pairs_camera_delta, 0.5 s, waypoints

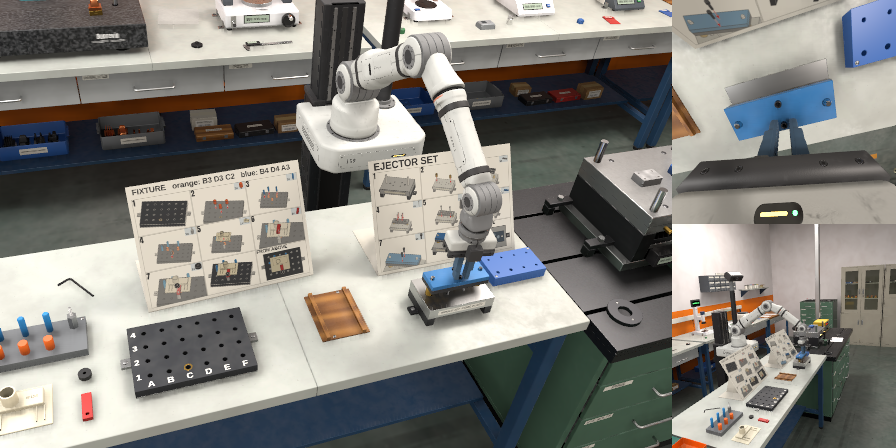R 301 119 1532, -8 77 63, 98 -4 17, 15. Base. Camera 1150, 8 -77 -63

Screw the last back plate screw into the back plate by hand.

position x=+0 y=+0 z=+0 rotation rx=-0.9 ry=+9.1 rz=+7.3 grip=-7 | base forward=+0 left=+0 turn_left=+0.0
